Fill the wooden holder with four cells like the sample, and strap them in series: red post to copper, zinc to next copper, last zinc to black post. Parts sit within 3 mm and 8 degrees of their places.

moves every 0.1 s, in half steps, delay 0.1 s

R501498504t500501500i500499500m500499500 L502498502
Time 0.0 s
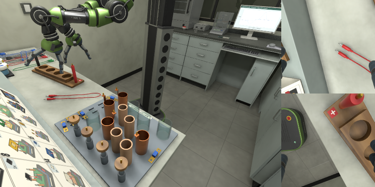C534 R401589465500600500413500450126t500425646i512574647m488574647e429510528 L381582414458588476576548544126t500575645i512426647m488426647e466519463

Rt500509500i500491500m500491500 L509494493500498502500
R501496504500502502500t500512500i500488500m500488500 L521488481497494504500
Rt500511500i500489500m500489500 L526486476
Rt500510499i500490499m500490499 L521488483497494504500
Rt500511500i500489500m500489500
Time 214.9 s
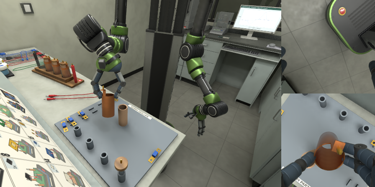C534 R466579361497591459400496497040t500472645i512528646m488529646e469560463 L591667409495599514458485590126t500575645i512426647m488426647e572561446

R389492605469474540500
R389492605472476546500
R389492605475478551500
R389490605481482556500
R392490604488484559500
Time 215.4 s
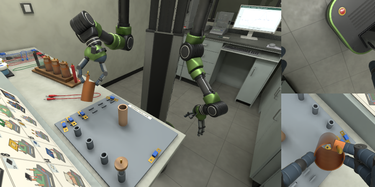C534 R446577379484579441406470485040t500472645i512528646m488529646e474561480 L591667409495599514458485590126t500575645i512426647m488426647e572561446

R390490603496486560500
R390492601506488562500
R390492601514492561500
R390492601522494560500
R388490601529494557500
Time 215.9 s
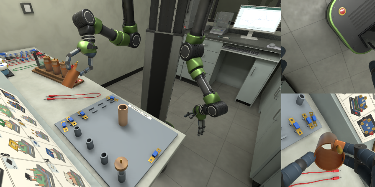C534 R424575399462567436427436477040t500471645i512528646m488529646e485559490 L591667409495599514458485590126t500575645i512426647m488426647e572561446

R388490601536496555500
R388490601540496551500
R388490601544498550500
R386488601547496546500
R386488601552496541500
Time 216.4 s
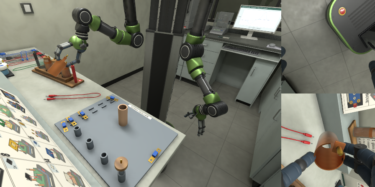C534 R400573420439561450457421456040t500471645i512528646m488529646e489559488 L591667409495599514458485590126t500575645i512426647m488426647e572561446

R386490601555496533500
R386488599559496522500
R384488599559494512500
R384486599560492504500
R382488600558488495500
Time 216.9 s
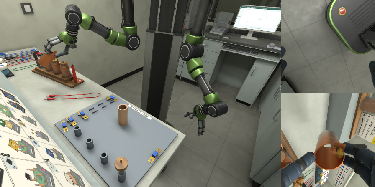C534 R377571440430565471473437427040t500471645i512528646m488529646e479561479 L591667409495599514458485590126t500575645i512426647m488426647e572561446

R384486601556486491500
R382486602554484482500
R384484601549482474500
R384484599544480465500
R389484595539478458500
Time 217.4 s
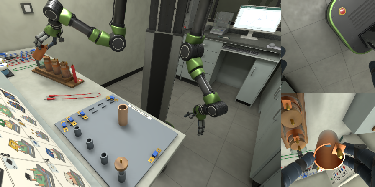C534 R357569458437577487477466409040t500471645i512528646m488529646e461560472 L591667409495599514458485590126t500575645i512426647m488426647e572561446

R394484590532478451500
R403484583525478447500
R417484572517480444500
R436490558512482441500
R454504543507486444500
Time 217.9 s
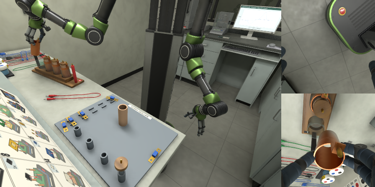C534 R335567476471596498486494401040t500471645i512528646m488529646e424548470 L590667409495599514458485590126t500575645i512426647m488426647e572561446

R469528529504490452500
R483544517500494465500
R492550509500498478500
R499538506
R502522502
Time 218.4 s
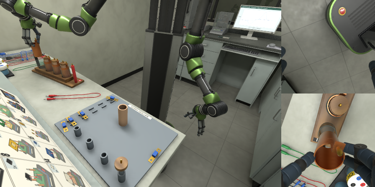C534 R330574481500600499491499400040t500471645i512528646m488529646e413539471 L590667409495599514458485590126t500575645i512426647m488426647e572561446

hold
hold
hold
hold
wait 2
R506496501
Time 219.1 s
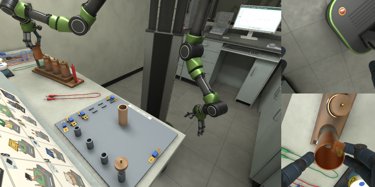C534 R330577481500600499491499400040t500471645i512528646m488529646e413539471 L590667409495599514458485590126t500575645i512426647m488426647e572561446

hold
hold
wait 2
R506502503498498502500
R508512503
R508526503
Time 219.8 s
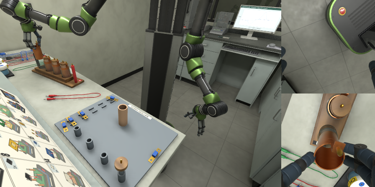C534 R331577481500600499492499400040t500471645i512528646m488529646e414540471 L590667409495599514458485590126t500575645i512426647m488426647e572561446

R506536503
R504550503
R504562501
R504570501
R504568501t500512497i500490498m500488497
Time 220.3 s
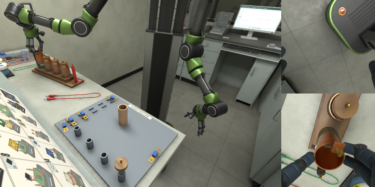C534 R331588481500600498492498400040t500471645i512528646m488529646e416542472 L590667409495599514458485590126t500575645i512426647m488426647e572561446

R502556500
R502542500
R504524501
hold
hold
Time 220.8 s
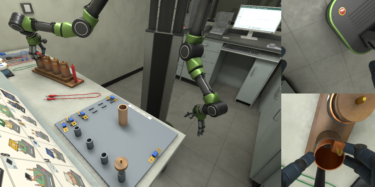C534 R331596481500600498492498400040t500471645i512528646m488529646e416542472 L590667409495599514458485590126t500575645i512426647m488426647e572561446

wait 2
R502500502t500506499i500495499m500494499
Rt500499500i500499500m500499500
Rt500499500i500502500m500502500
Rt500498500i500503500m500503500
Rt500497500i500504500m500504500
Rt500494500i500506500m500506500
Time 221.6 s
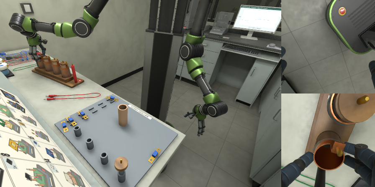C534 R331597481500600498492498400045t500469645i512530646m488531647e416542472 L591667409495599514458485590126t500575645i512426647m488426647e572561446

Rt500494500
Rm500503500
hold
R504488501i500501500
R502472500
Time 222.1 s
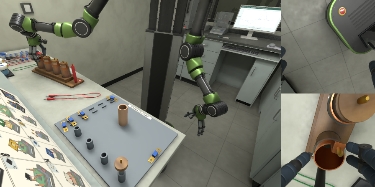C534 R331597481500600498492498400056t500463645i512536646m488536647e416542472 L590667409495599514458485590126t500575645i512426647m488426647e572561446

R502444500500500502500t500501500i500499500m500499500
R504416501499500508500t500506500i500496500m500496500
R508402499500500522500t500501500i500499500m500499500
R515402494500502538500t500506499i500495499m500495499
R529420486499508553500t500500501i500499500m500499500
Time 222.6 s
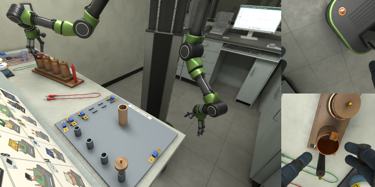C534 R332583481490600498492498400051t500466645i512534646m488534647e420545472 L590667409495599514458485590126t500575645i512426647m488426647e572561446

R542442477496514564500t500505500i500496500m500496500
R561466463489520569500t500499501i500500501m500500501
R577482448482526572500
R594492436471530566500m500501500
R608496424462534559500
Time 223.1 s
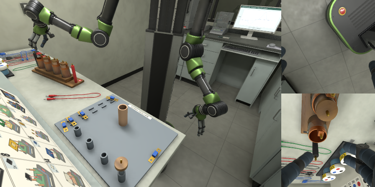C534 R340575474451587497483487402048t500467646i512532647m488532647e440555472 L591667409495599514458485590126t500575645i512426647m488426647e572561446

R617498420452534545500
R620498414446532534500
R620498414440530521500
R620500414438528510500
R620500414435524499500
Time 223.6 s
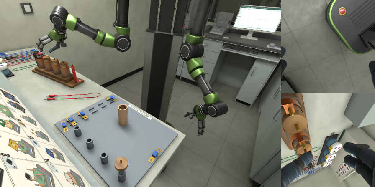C534 R362574457427567485471450418049t500467646i512532647m488532647e471561476 L591667409495599514458485590126t500575645i512426647m488426647e572561446

R618500412435522489500
R616500412434520481500
R616500412436520473500
R616500412437518465500
R616500412438518457500
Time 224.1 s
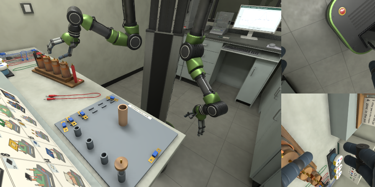C534 R387574438429563467452424456049t500467646i512532647m488532647e488560485 L591667409495599514458485590126t500575645i512426647m488426647e572561446

R614498411443518452500
R614498409446518445500
R614498409451518441500
R612498409458520436500
R612498409464522433500
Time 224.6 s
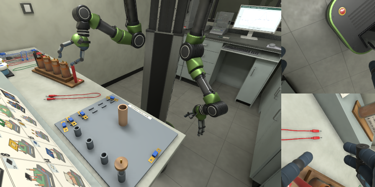C534 R410574419447570452424436492049t500467646i512532647m488532647e491559489 L591667409495599514458485590126t500575645i512426647m488426647e572561446

R612498409471524430500
R613498407479526430500
R613498407487528431500
R615498405495530432500
R615498405501534435500
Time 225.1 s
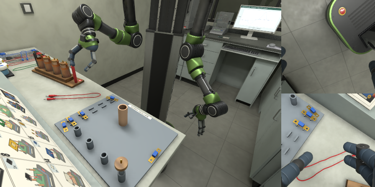C534 R431573403469580449405472513049t500467646i512532647m488532647e487559490 L591667409495599514458485590126t500575645i512426647m488426647e572561446

R613496405508536438500
R615496405513540443500
R615496403521542449500
R616496401526544456500
R616498401531546462500
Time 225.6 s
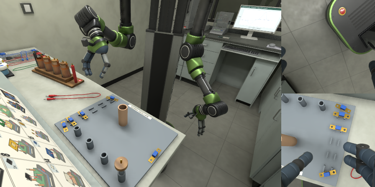C534 R453573385490592462408507539049t500467646i512532647m488532647e477561485 L591667409495599514458485590126t500575645i512426647m488426647e572561446

R616502401533548469500
R615514403536548476500
R611532407539548482500
R596552419536542490500
R575570437531532495500
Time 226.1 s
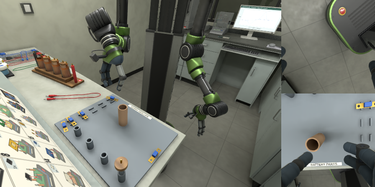C534 R478578365500599490429507570049t500467646i512532647m488532647e471560461 L591667409495599514458485590126t500575645i512426647m488426647e572561446

R549574459520522499500
R526566480512512500500
R511548492
hold
hold
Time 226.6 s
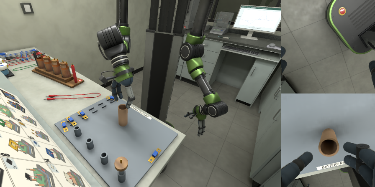C534 R484590360500600500437500577049t500467646i512532647m488532647e473559456 L591667409495599514458485590126t500575645i512426647m488426647e572561446

hold
hold
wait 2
R497498504
R495500503
hold
